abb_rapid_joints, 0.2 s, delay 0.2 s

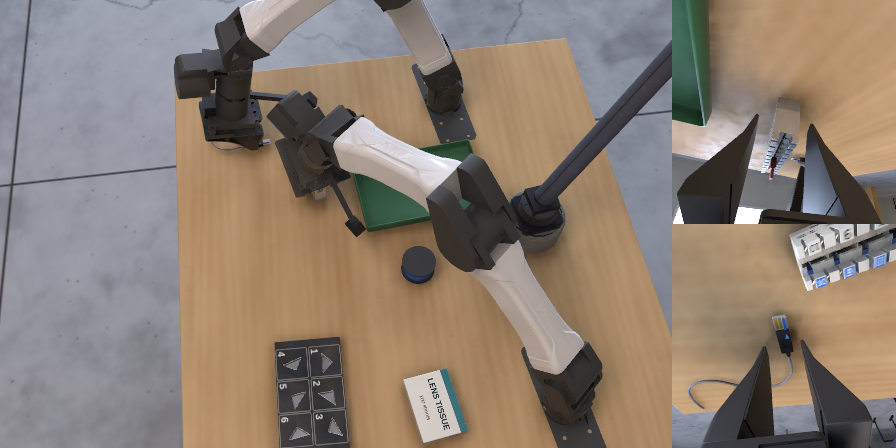R joints 1 23 99 47 90 1, 427 -293 20, 19 0 -98, 1 100 0, 32. L joints 57 48 60 47 78 -22, 338 -156 25, 6 -45 -89, 99 15 -1, 48. Camera 455 545 1169, -10 -48 -87, -97 24 -2
T_ROB_R: MoveAbsJ [1.0,23.1,98.9,46.8,90.2,1.4], vmax, fine, tool0;
T_ROB_R: g_MoveTo 32.3;
T_ROB_L: MoveAbsJ [56.7,48.1,59.7,47.3,78.5,-22.0], vmax, fine, tool0;
T_ROB_L: g_MoveTo 48.0;

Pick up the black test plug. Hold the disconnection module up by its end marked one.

T_ROB_R: MoveAbsJ [1.1,23.7,99.4,45.8,90.2,1.4], vmax, fine, tool0;
T_ROB_R: g_MoveTo 32.5;
T_ROB_L: MoveAbsJ [56.7,48.9,59.9,46.3,78.5,-22.0], vmax, fine, tool0;
